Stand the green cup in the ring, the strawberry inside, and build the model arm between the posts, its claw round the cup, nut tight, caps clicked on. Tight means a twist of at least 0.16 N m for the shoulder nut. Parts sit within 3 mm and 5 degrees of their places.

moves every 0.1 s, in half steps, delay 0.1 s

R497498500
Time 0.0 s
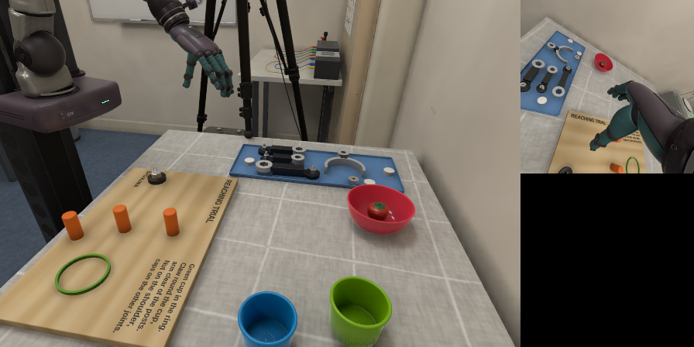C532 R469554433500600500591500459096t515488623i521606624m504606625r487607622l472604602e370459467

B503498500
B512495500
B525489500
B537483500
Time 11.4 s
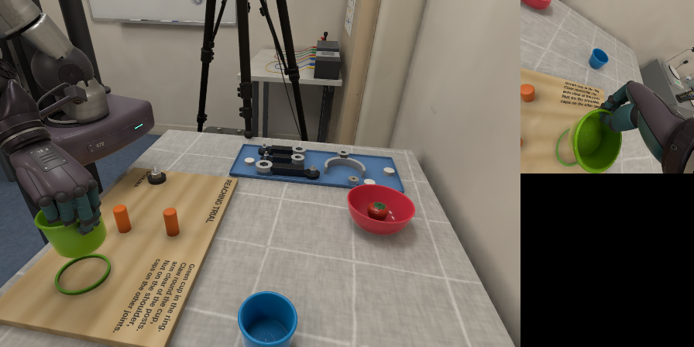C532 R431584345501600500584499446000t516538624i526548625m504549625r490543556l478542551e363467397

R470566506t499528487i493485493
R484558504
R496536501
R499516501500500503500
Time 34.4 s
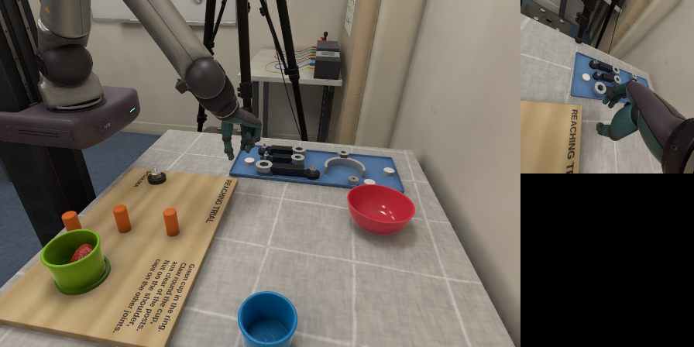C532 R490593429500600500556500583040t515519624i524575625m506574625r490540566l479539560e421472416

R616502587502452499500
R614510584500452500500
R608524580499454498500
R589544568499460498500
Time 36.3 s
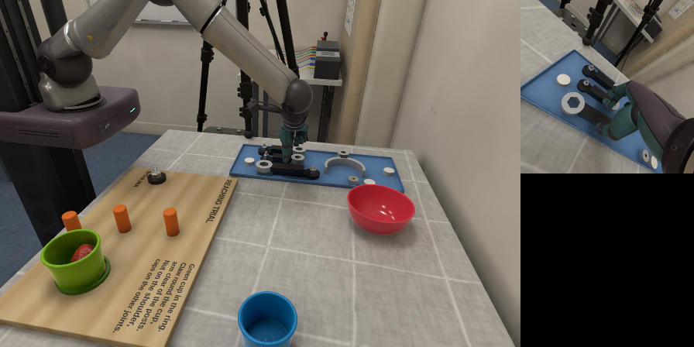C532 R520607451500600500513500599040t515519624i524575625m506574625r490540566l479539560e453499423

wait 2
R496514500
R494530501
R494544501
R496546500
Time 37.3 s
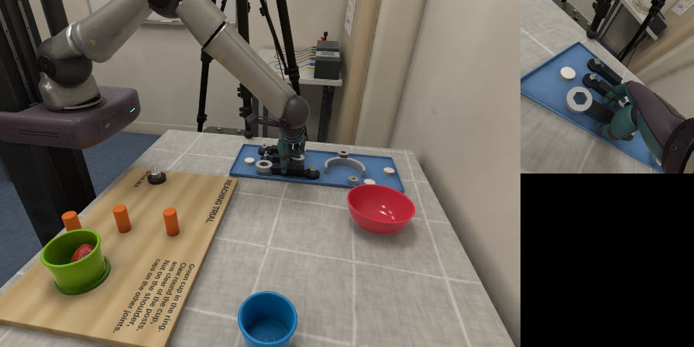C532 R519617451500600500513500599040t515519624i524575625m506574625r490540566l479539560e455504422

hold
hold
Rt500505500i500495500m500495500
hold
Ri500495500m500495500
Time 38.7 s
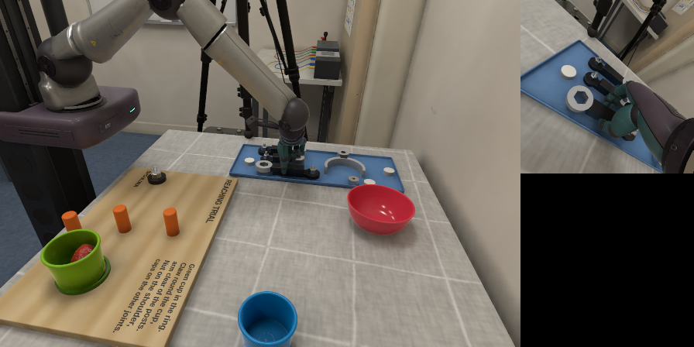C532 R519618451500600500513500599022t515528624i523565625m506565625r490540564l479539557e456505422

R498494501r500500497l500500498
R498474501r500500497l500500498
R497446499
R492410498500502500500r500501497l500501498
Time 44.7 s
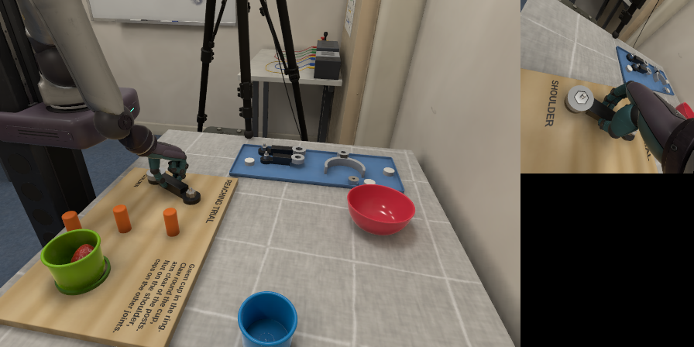C532 R441615425502600499563499577022t515528624i523565625m506565625r490543556l478541551e408477397

hold
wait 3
R499500498t503526491i499487496m499487495
Rt501510498i499495499m500495499
R497498499t500499500i500501500m500501500
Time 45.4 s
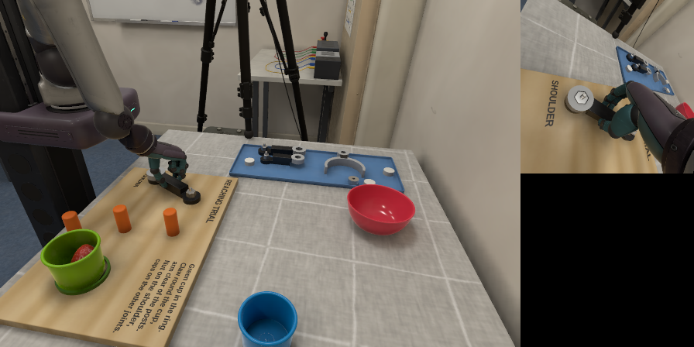C532 R441615425502600499563499577022t515528624i523565625m506565625r490543556l478541551e408477397

Rt500497500i500503500m500503500
R497500499t500496500i500505500m500505500
Rt500495500i500506500m500506500r500499502l501498502
Ri500503500m500503500r500498506l501498505
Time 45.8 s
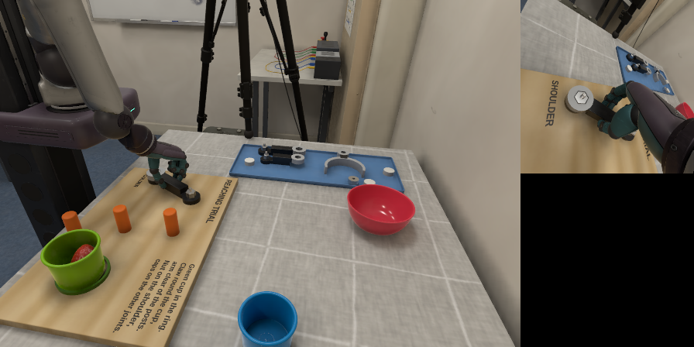C532 R441615425502600499563499577029t515525624i523568625m506569625r490543556l478541551e408477397

Rt500498500r500499504l500499504
Rr500497504l500499503e487504489
Rt500501500r500498504l500500502e467510473
Re447516456
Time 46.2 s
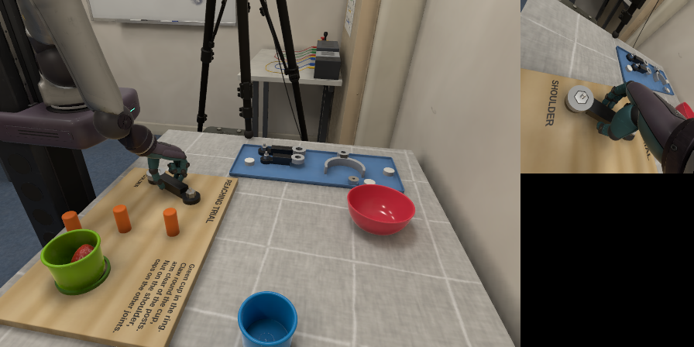C532 R441615425502600499563500577036t515521624i523572625m506572625r490541561l478539555e408477397

Rl501500502e438522449
Rr500500502e436524450
Rr500501502l500500502e441526455
Rl500500502e444526460
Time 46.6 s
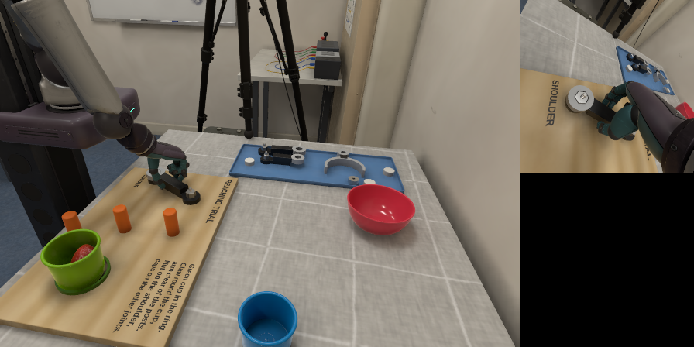C532 R441615425502600499563500577035t515522624i523571625m506572625r490539565l479539558e399480389

Re450526463
Re455526468
Re460524472
Re464524476
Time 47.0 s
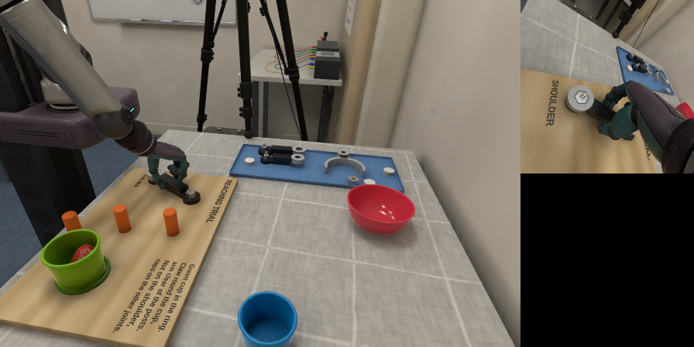C532 R441615425502600499563500577035t515522624i523571625m506572625r490540566l478539560e390484383

Re468522479
Re469522481
Re472522481
Re473520483
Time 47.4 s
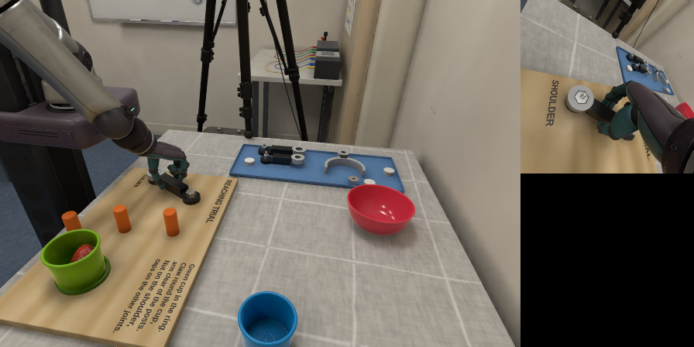C532 R441615425502600499563499577035t515522624i523571625m506572625r490540566l478539560e385488379

Re475520484
Re476520486
Re476520486
R500490500t500498500i500502500m500502500e474512494
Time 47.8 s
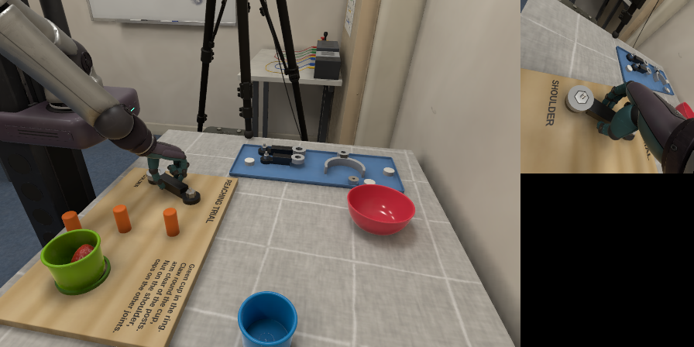C532 R441615425502600499563499577035t515522624i523571625m506572625r490540566l478539560e381491377

R500468500
R503442505500504500500m500501500
R513412511500512500500
R526402522500526500500
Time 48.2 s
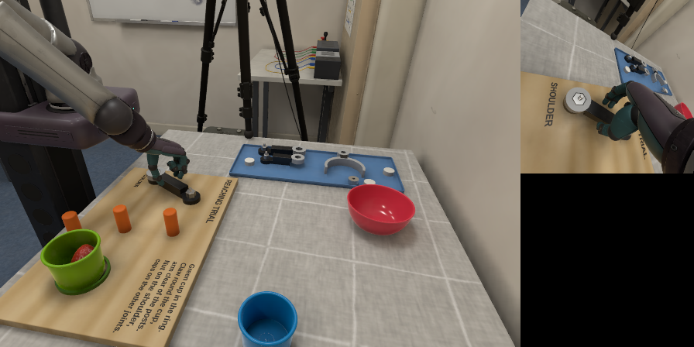C532 R441610425502600499564499577038t515520624i524573625m506574625r490540566l478539560e376490378

R541412533500544500500
R552434545500558500500
R562458551500566500500
R565474553502568499500
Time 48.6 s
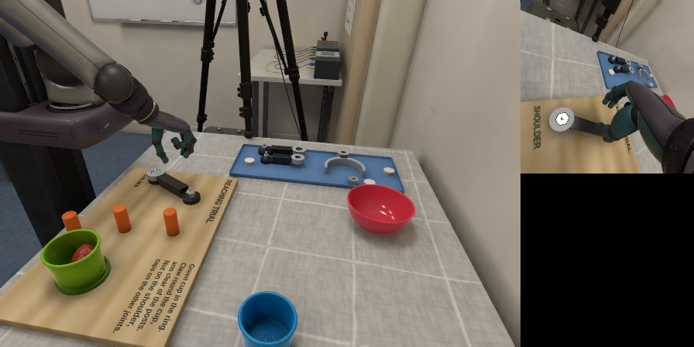C532 R447596429502600498578500562038t515520624i524573625m506573625r490540566l478539560e373477391

R568488554502568499500
R568494554502568499500
R567498552500566500500
R566498550500566500500
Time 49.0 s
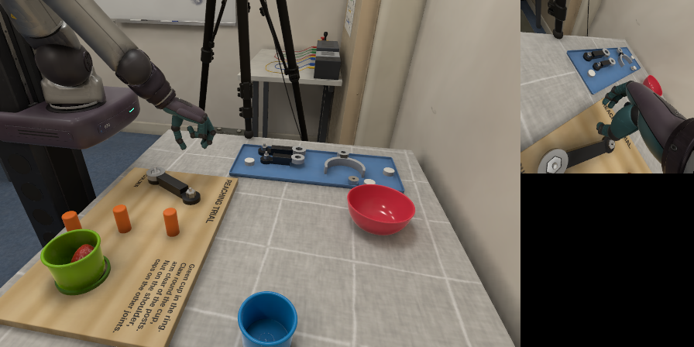C532 R458593438500600499596500528038t515520624i523573625m506573625r490540566l478539560e389469403

R568496550499566498500
R570496553499566498500
R568496554499568498500e596512559
R567498557500568500500
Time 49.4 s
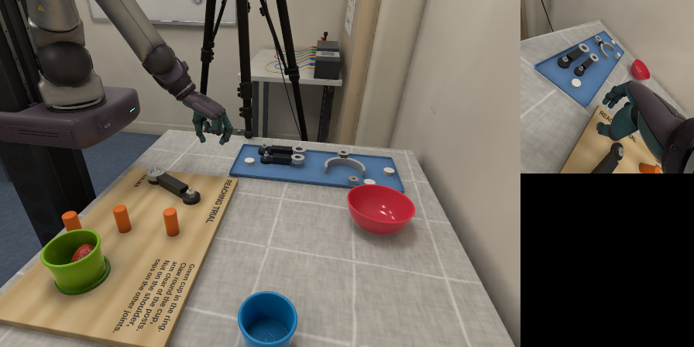C532 R470593446500600499600500490038t515520624i523573625m506573625r490540566l478539560e407465418

R566500555500568500500
R566502555501568502500
R566502555500568500500
R566500555500570500500
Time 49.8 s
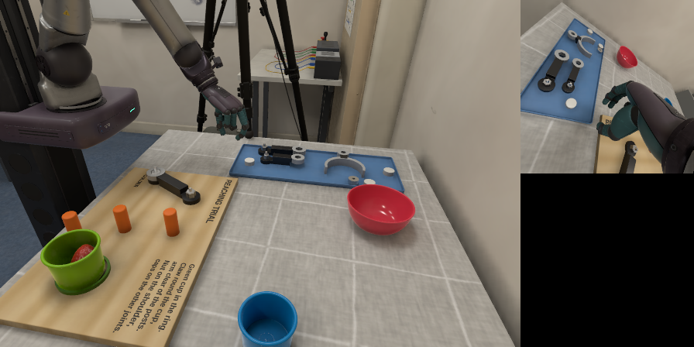C532 R482592455500600499588499453038t515520624i523573625m506573625r490540566l478539560e423470425

R566498555500570500500
R566498555500568500500
R566500555500568500500
R568502554500568500500
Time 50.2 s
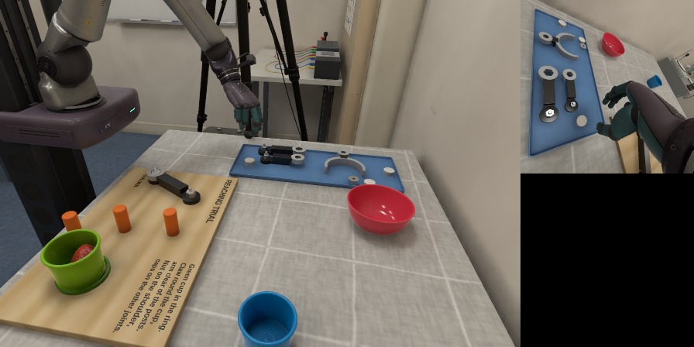C532 R493592464500600500563500422038t515520624i523573625m506573625r490540566l478539560e438479432

R568504554500568500500
R567508552500568500500
R564514551500568500500
R563526548499568498500
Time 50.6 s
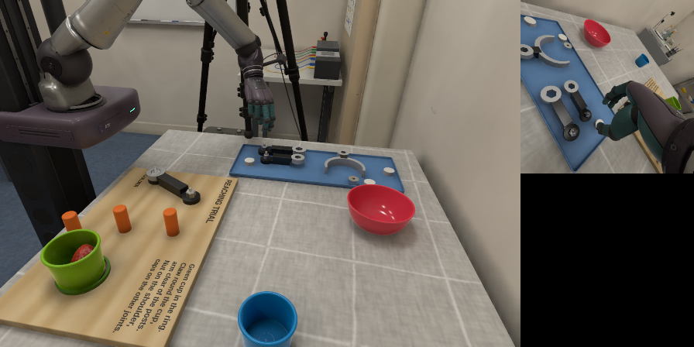C532 R505593474499600500529500404038t515520624i523573625m506573625r490540566l478539560e450490442

R552546542501562497500
R541562533501552497500
R524566519502536499500
R511558508500522500500
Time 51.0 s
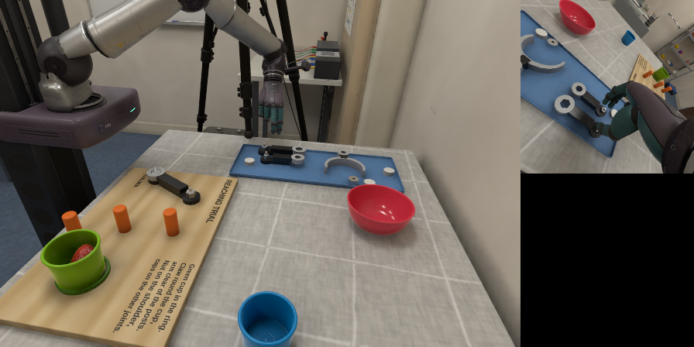C532 R514600481500600500493500400038t515520624i523573625m506573625r490540566l478539560e460506453

R503538501
hold
hold
R499500498
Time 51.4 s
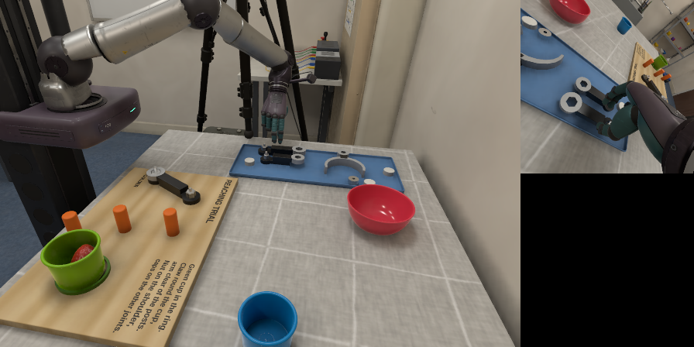C532 R516608482500600500483500401038t515520624i523573625m506573625r490540566l478539560e463513456

hold
hold
R499508498
R496522497
R496536497
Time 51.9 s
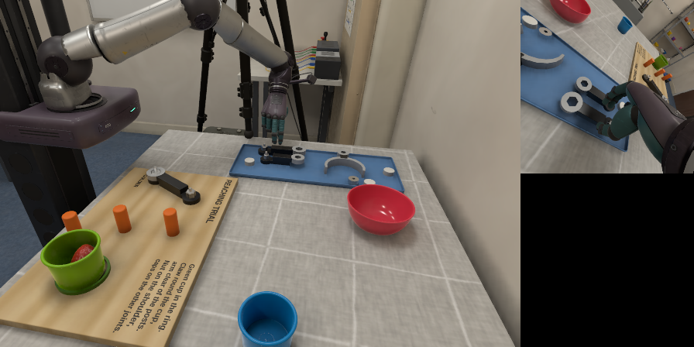C532 R516608482500600500483500401038t515520624i523573625m506573625r490540566l478539560e463514456

R496544497501500497500
R497542499
R497536499
R497524499
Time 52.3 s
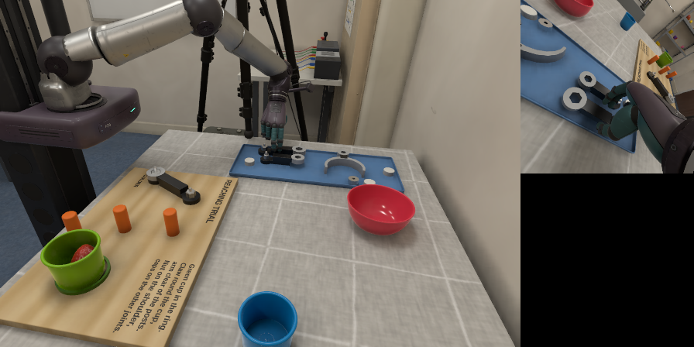C532 R516615482500600500483500401038t515520624i523573625m506573625r490540566l478539560e464517457

hold
hold
hold
hold
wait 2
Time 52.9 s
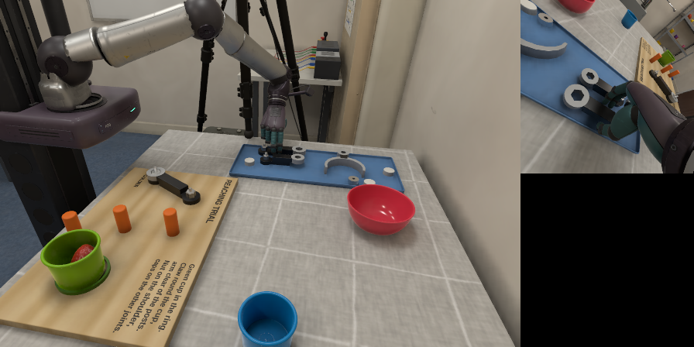C532 R516618482501600500483500401038t515520624i523573625m506573625r490540566l478539560e465519457

R496498497
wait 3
Rt500505500i500496500m500495500
hold
Ri500496500m500495500
Rt500503500i500496500m500495500
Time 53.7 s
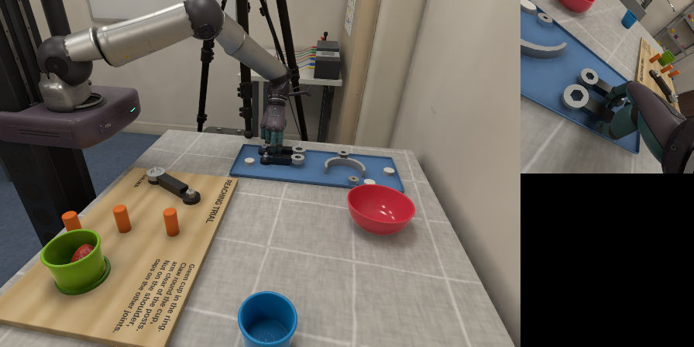C532 R516618482501600500483500401031t515524624i523570625m506569625r490540566l478539560e465519457

Rt500503500i500496500m500495500
Rt500503500i500495500m500495500
Rt500499500i500495500m500501500
Ri500495500m500501500
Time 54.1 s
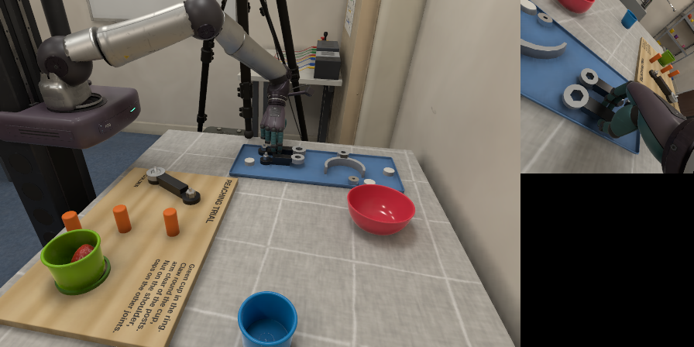C532 R516618482501600500483500401024t515526624i524565625m506565626r490540566l478539560e465519457

Rt501508498i500498499m500496498
Rt502522494i499493497m500489496r500500497l500500498
Rt503533488i498487495m499485494l501500497
Rt503532487i498485494m499484493r500500497
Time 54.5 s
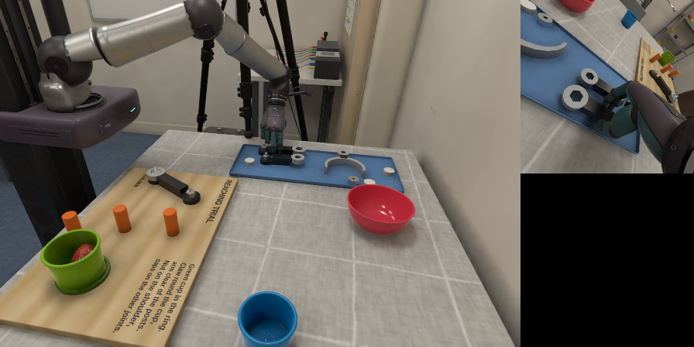C532 R516618482501600500483500401022t515527624i524564625m506564625r490540565l478539559e465519457

Rt503532487i498484494r500500497l501501497
Rr500500497
R499492498r500500497l500500498
R499472498m499483493r500500497l500500498
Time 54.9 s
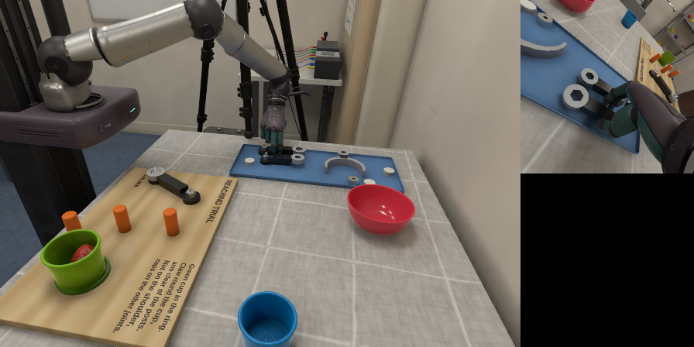C532 R516618482501600500483500401020t515529624i524563625m506564625r490540561l479540555e465519457

R496444497
R494412494500498500500r500501497l500501498
R488390486500496500500
R474382469500488500500
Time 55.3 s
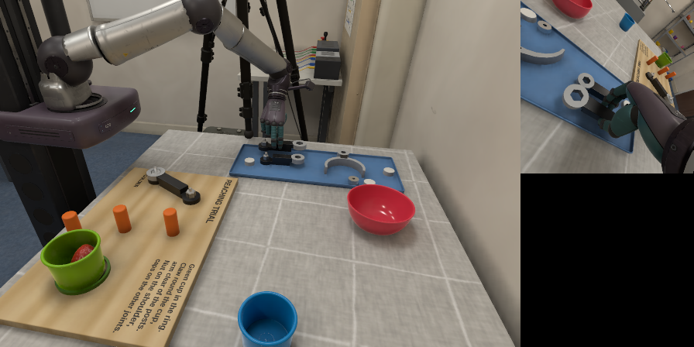C532 R515611482501600500483500401020t515528624i524563625m506563625r490540558l478540553e463515456

R457392446500480500500r500501499l500501499
R438418420500470500500
R425446404500464500500
R415470394500462500500r499502499
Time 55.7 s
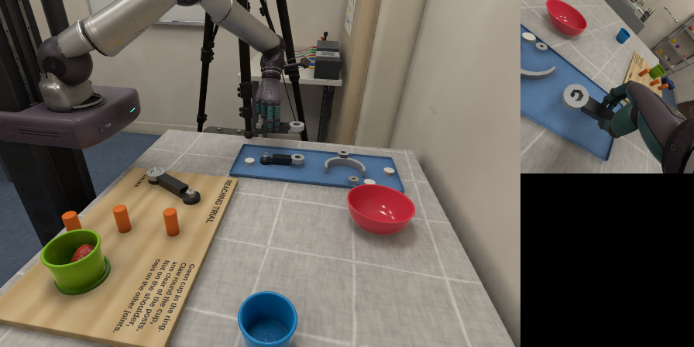C532 R510594475501600500493500400020t515528624i524563625m506563625r490542557l478541551e456498447

R411486391500462500500
R409494388499462503500
R411498387499462503500
R411498387498460501500
